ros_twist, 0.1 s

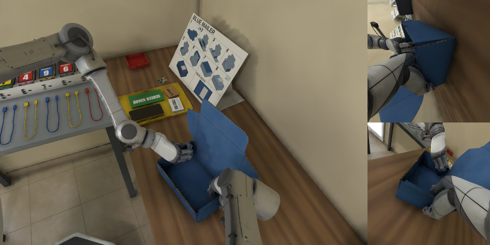R 640 -160 38, 1 0 -100, 3 100 0, 13, tips 16 36 134, 25 65 135, 7 66 135, -11 66 131. L 652 61 55, 85 14 -50, -10 99 10, 4, tips 16 -37 135, 25 -58 133, 5 -56 131, -11 -46 119. Base. Camera 372 -407 795, 34 59 -74, 86 -50 -1

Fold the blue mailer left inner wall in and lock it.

right_twist: {linear: {x: 0.000, y: 0.000, z: 0.000}, angular: {x: 0.00, y: 0.00, z: 0.00}}
right_gripper: {position: 0.011}
right_thumb: {thumb_x: 0.000, thumb_y: 0.000, thumb_z: 0.000}
right_index: {index_x: 0.000, index_y: 0.000, index_z: 0.000}
right_middle: {middle_x: 0.000, middle_y: 0.000, middle_z: 0.000}
right_ring: {ring_x: 0.000, ring_y: 0.000, ring_z: 0.000}
left_twist: {linear: {x: 0.000, y: 0.000, z: 0.000}, angular: {x: 0.00, y: 0.00, z: 0.00}}
left_gripper: {position: 0.000}
left_thumb: {thumb_x: -0.008, thumb_y: 0.012, thumb_z: 0.004}
left_index: {index_x: -0.010, index_y: 0.008, index_z: -0.004}
left_middle: {middle_x: 0.000, middle_y: 0.000, middle_z: 0.000}
left_ring: {ring_x: 0.000, ring_y: 0.000, ring_z: 0.000}
cmd_vel: {linear: {x: 0.000, y: 0.000}, angular: {z: 0.00}}
